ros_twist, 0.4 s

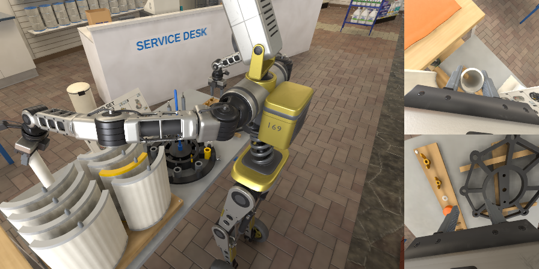R 486 -436 122, 0 0 -100, -100 -1 0, 60. L 613 587 308, 44 30 -85, 56 -83 0, 41. Base. Camera -227 696 887, 46 -62 -63, -81 -59 0

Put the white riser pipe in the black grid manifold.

right_twist: {linear: {x: 0.000, y: 0.000, z: 0.000}, angular: {x: 0.00, y: 0.00, z: 0.00}}
right_gripper: {position: 0.060}
left_twist: {linear: {x: -0.027, y: -0.121, z: 0.044}, angular: {x: -0.02, y: 0.00, z: -0.21}}
left_gripper: {position: 0.031}
cmd_vel: {linear: {x: 0.000, y: 0.000}, angular: {z: 0.000}}
